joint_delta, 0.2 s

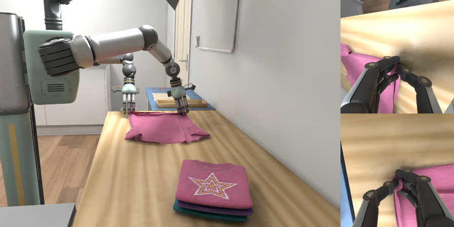R joints 106 -15 -125 56 -63 18 -92, 656 77 30, 26 -6 -96, -22 -97 0, 1, tips 0 -5 143, 23 5 145, 0 14 148, -23 5 145. L joints 70 64 -71 128 -73 12 51, 381 160 30, -11 -48 -87, 20 85 -49, 0, tips 0 5 142, 23 -3 145, 0 -13 148, -23 -2 144. Torso joints 618. Base. Camera 104 -1183 398, 34 90 -27, 94 -35 3

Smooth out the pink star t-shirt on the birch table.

R500500500500500499500508t500489503i500506501m500499499r500509502 L500500500500500500500508t500510503i500491502m500501498r500489503 B500500500
